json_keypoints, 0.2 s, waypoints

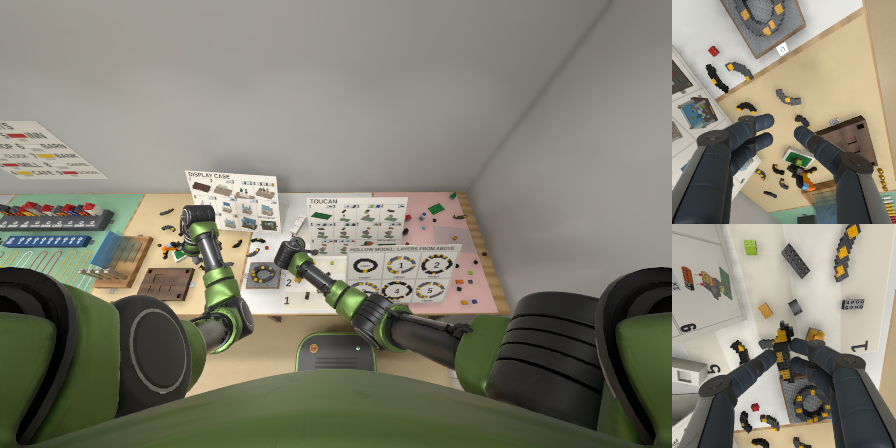R 460 148 104, 0 1 -100, -100 8 0, 13, tips 0 -16 146, 12 15 147, -12 13 147. L 452 485 194, 13 10 -99, -82 56 -5, 22, tips 0 20 146, 12 -19 147, -12 -19 147. Base. Head 0 59. Camera 101 -9 1006, 51 0 -86, 0 -100 -1
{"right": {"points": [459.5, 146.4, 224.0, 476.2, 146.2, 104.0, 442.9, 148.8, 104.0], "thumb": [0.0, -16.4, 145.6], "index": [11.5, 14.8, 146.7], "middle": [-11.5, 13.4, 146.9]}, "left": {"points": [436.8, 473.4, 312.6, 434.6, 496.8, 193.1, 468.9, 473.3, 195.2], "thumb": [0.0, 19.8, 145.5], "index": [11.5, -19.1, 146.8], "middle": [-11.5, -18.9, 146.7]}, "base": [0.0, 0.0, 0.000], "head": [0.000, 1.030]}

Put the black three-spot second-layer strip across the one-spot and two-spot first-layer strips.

{"right": {"points": [459.6, 151.2, 223.4, 469.9, 151.1, 103.4, 449.4, 152.7, 103.4], "thumb": [0.0, -11.2, 144.2], "index": [11.5, 11.1, 145.8], "middle": [-11.5, 8.9, 145.2]}, "left": {"points": [436.8, 478.8, 310.3, 434.6, 501.5, 190.6, 469.0, 478.0, 192.8], "thumb": [0.0, 20.2, 145.5], "index": [11.5, -19.2, 146.9], "middle": [-11.5, -19.5, 147.0]}, "base": [0.0, 41.7, 0.001]}
